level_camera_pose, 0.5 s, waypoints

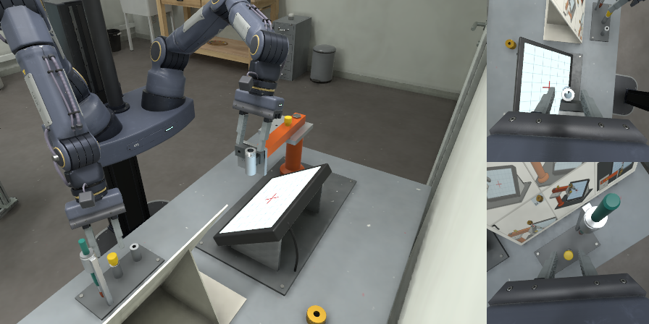R -308 583 518, 16 94 -30, -88 0 -47, 40. L 13 432 711, -19 94 -28, -83 -1 55, 50. Base. Camera 690, -1 57 82, 100 1 0
R423646380516594470412500453040 L503608428481594472417499555050 B500500500

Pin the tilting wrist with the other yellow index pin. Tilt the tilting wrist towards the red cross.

R423655380516594469412500453040 L503620428481594472417500555050
